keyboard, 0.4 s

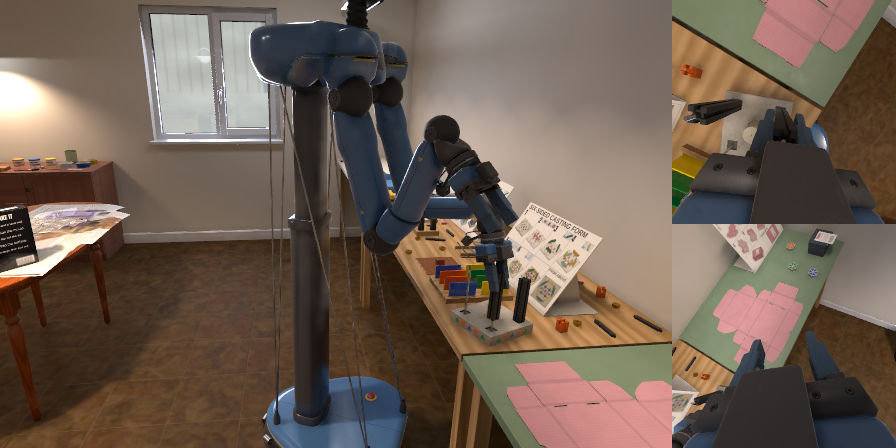R 330 266 830, 47 71 -53, -75 0 -66, 60. L 460 546 1110, 15 94 -31, -90 0 -44, 28. Base. Camera 1523, 0 31 95, 100 -1 0

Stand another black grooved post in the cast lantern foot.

L> f36 x16
